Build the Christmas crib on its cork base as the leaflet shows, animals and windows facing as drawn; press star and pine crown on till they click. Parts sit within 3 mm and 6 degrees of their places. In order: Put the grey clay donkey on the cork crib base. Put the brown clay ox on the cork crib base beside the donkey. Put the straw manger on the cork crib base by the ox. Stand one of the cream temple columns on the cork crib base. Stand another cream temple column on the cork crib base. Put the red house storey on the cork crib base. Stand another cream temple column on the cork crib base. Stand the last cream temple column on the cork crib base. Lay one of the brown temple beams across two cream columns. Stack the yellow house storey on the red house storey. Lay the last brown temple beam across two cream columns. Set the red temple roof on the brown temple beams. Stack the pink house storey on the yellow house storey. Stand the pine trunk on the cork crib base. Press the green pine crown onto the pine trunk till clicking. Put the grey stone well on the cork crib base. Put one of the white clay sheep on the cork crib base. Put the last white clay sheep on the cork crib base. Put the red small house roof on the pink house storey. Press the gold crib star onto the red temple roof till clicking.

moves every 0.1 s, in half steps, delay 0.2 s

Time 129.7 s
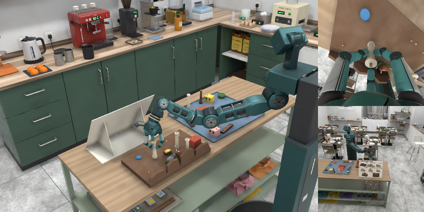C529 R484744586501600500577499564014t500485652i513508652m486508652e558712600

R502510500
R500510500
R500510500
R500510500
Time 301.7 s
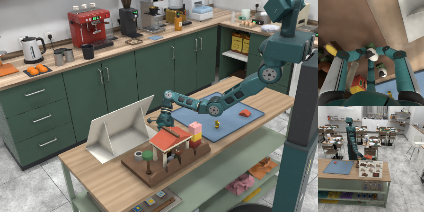C529 R499757624497600500536501593027t500480653i520512652m481511652e568704616

R500510500i491496496m508499497
R500508500i491496496m508499497
R500506500i491496496m508499497
Ri492496497m508499497
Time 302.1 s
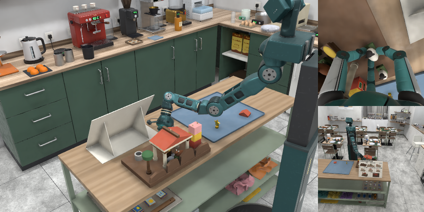C529 R498759624497600500536501593027t500480653i520511652m481511652e568704616

Ri492496497m507499498
Ri492497497m507499498
Ri491496496m507499497
Rt500502499i493497497m506499498
Rt500501499i498499499m502500499
Rt500499500i501500500m499500500
Rt500499500i501501500m499501500
Rt500498500i501501500m498501500
Rt500497500i502501500m498501500
Rt500493500i504503500m496503500
Rm497502500
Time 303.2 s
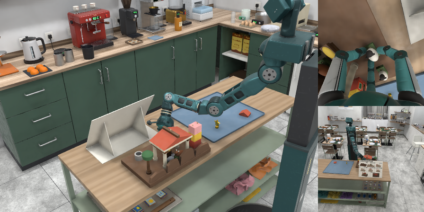C529 R498760624497600500536501593031t500478652i522513652m479512652e568704616

Ri501501500
hold
R500496500
R500482500
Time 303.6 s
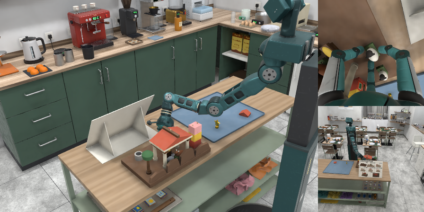C529 R498760624497600500536501593040t500472652i525514652m476514652e568704616

R500466500
R500446502
R502436510500502500500
R513446538500510500500
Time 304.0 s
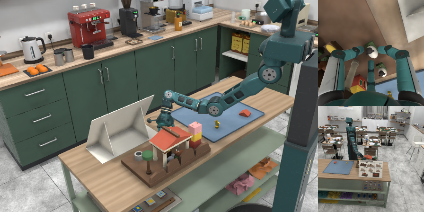C529 R498755624497600500536501593040t500471652i524514652m476514652e568704616

R526466567500520500500
R539482589500528500500
R547488599500532498500t500498500i502501500m497502500
R553490600500532498500
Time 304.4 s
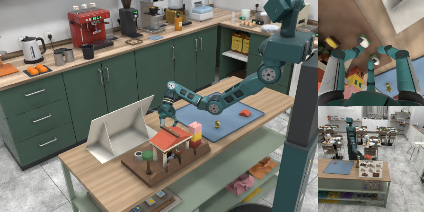C529 R502745633496600500545501589040t500471652i524514652m476514652e569703620

R557494596500532498500t500497500i503502500
R561496594500534500500t500496500i504502500m496502500
R565498592500534500500t500497500m498501500
R571498588500532498500t500495500i504502500m496502500
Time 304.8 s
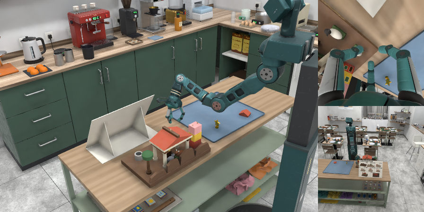C529 R513744654497600501565501576045t500469652i527515652m473516652e576705628

R575500586500532498500t500497500
R578502582500534498500t500495500i504502500m496503500
R580502578500534500500t500498500m498501500
R584500574500534500500t500495500i505503500m496503500
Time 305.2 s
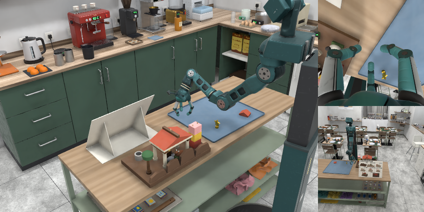C529 R528743672498600500581502559055t500464653i531518652m469518652e585707636

R588502569500534498500t500498500i503501500m498501500
R592504565500534498500t500495500i505503500m495503500
R594504561502534498500t500498500i502501500m497501500
R598504555502534498500t500495500i505503500m495503500
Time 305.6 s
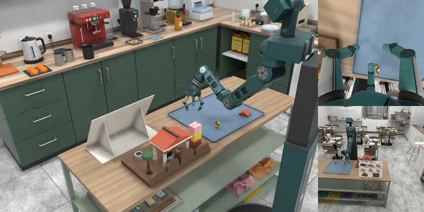C529 R547744688498600500593502537063t500460653i535520652m466520652e595709641

R602506551500534498500t500498500i502501500m498501500
R603506545500534500500t500496500i504502500m496502500
R605506541500534500500
R607508535500534498500
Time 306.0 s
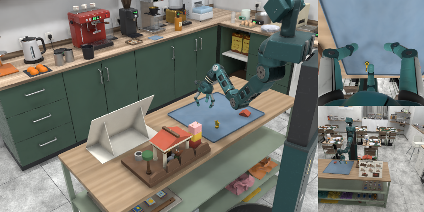C529 R567745699499600501599501513072t500456653i538522652m462522652e606712643

R607508531500534498500
R609510525500536498500
R609512519500536498500
R610514513500534498500
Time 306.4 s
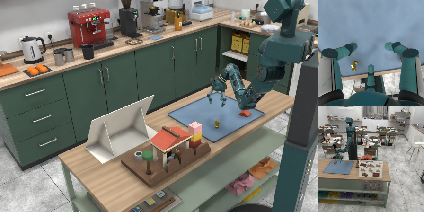C529 R590746706499600501599501488076t500454653i540523652m460523652e616714643

R610516509500534500500
R608520503498534500500
R604522499500534498500
R590524493500528498500
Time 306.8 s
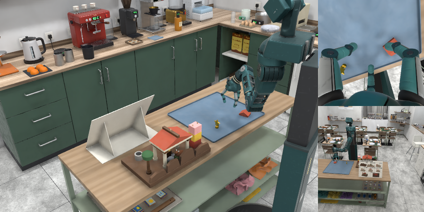C529 R613750709499600501593501463077t500454653i540523652m460523652e626716641

R572526492500524498500
R550528493500516498500
R530528495500510498500
R514518498
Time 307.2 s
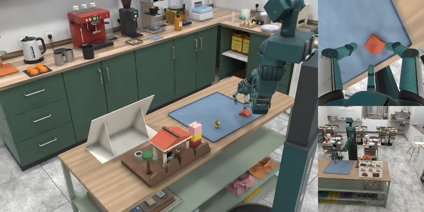C529 R631755707500600500584500445077t500454653i540523652m460523652e633718637

R504506500500502500500
hold
hold
R500512500
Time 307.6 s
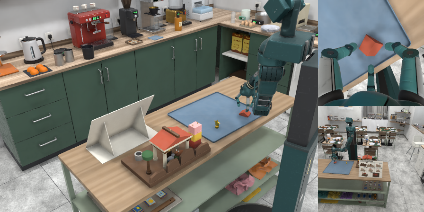C529 R634758707500600500582500443077t500454653i540523652m460523652e635719635

R498526500t500504500i495497500m505497500
R498538500t500501500i499499500m501499500
R500542500t500504500i495497500m504497500
R500536498t500499500i501501500m499501500
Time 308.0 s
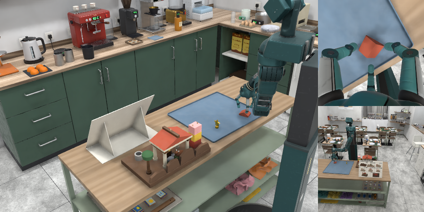C529 R633761707500600500582500443073t500455653i539522652m461522652e634719634

R500526498
R500518500
R500516500
hold
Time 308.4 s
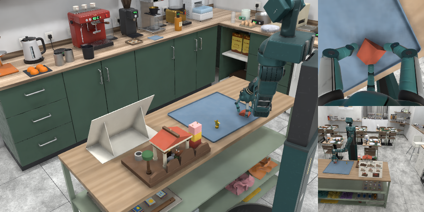C529 R633768707500600500582500443072t500455653i538522652m462522652e634720633

hold
R500502500t500503500i498499500m502499500
Rt500509500i493496500m507496500
Rt500502500i498499500m502499500
Rt500505499i493496499m507496499
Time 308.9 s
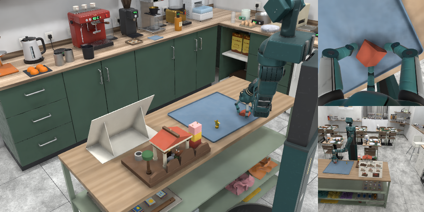C529 R634770707500600500582500443073t500455653i539522652m461522652e634720633

Rt500508498i489493498m511493498
Ri489493498
Ri490494498
hold
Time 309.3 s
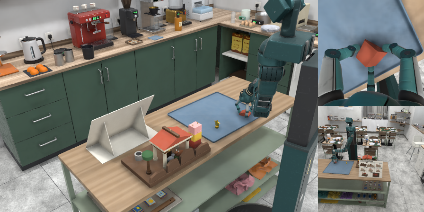C529 R634770707500600500582500443061t500462652i534519652m466519652e634720633

hold
Rm510495498
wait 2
R498484500
R498466500
R500448502
R500442500
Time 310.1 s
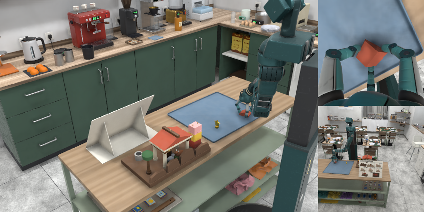C529 R633769706500600500582500443059t500463652i533519652m467519652e634720633

R502446500
R500458500
R500476500
hold
